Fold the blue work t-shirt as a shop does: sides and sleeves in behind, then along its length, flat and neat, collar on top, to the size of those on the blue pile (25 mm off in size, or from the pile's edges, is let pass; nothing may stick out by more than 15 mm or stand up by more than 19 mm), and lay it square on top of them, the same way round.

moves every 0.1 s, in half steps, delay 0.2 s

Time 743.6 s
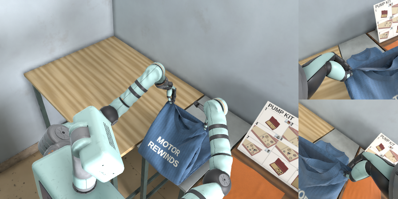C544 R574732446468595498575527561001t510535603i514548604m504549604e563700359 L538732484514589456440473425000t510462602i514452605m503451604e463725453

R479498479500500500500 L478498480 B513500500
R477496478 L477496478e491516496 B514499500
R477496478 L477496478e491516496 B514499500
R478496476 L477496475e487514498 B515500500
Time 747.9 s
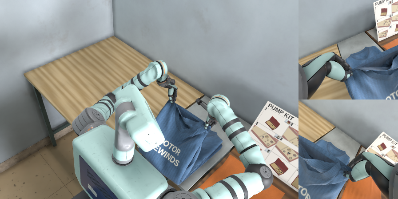C544 R575730447463593495573533560001t510535603i514548604m504549604e600699366 L539730485509587451441465427000t510462602i514452605m503451604e464731484

R510494507495498506500 L510494507493502505500
R510496507495500506500 L510496507494500504500
R511498510495500506500 L512498508496500505500
R511498510496500505500 L512496508495500506500
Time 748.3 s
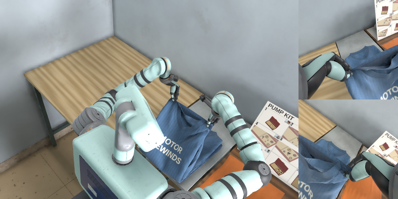C544 R577730449459591490571539559001t510535603i514548604m504549604e599698368 L541730487506585447442460429000t510462602i514452605m503451604e466728485

R510498507497500505500 L510498507496500505500
R511498505497500505500 L510498507496500503500
R509498504496500503500 L508498506496500503500e510486503
R506498505497500501500 L506496505498500504500e506484505
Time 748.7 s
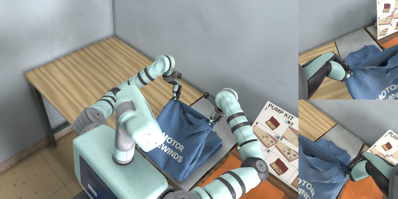C544 R580730451454588487568545557001t510535603i514548604m504549604e597698372 L544730489502582443443454432000t510462602i514452605m503451604e470725485

R503498504499500502500 L503496504499500502500e508492502
hold
R501496498 L501496498500500500500
hold
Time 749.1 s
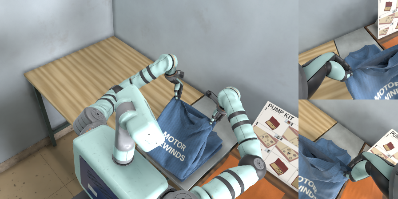C544 R581730453452587485568547557001t510535603i514548604m504549604e596698373 L545730491500581442444451433000t510462602i514452605m503451604e470723486

hold
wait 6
R501498498
hold
R501498498 L501498498
